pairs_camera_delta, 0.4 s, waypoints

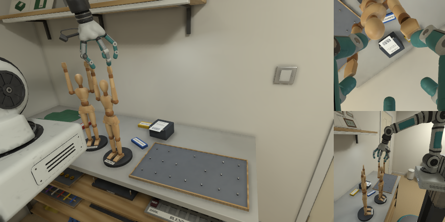R -272 -216 748, 18 77 61, 46 -61 64, 92, tips 0 -54 147, 53 -18 147, 31 43 147, -32 44 147, -52 -19 147. Camera 600, -4 -91 -41

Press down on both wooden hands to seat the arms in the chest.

position x=+0 y=-2 z=-1 rotation rx=-0.1 ry=+0.2 rz=-0.1 grip=+1 thumb thumb_x=+0 thumb_y=+0 thumb_z=+0 index index_x=-1 index_y=+1 index_z=-1 middle middle_x=+0 middle_y=+0 middle_z=+0 ring ring_x=+0 ring_y=+0 ring_z=+0 little little_x=+0 little_y=+1 little_z=+0
